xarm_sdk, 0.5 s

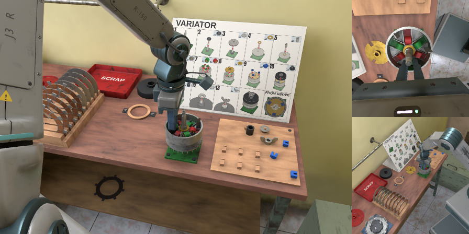R 518 114 93, -1 0 -100, -92 -40 1, 13. Camera 72 -212 578, 63 44 -64, 56 -83 -2
arm.set_servo_cartesian([518.2, 113.6, 93.1, 179.7, 0.1, -66.5])
arm.set_gripper_position(100)

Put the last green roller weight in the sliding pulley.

arm.set_servo_cartesian([518.2, 113.4, 88.0, 179.7, 0.1, -66.5])
arm.set_gripper_position(178)
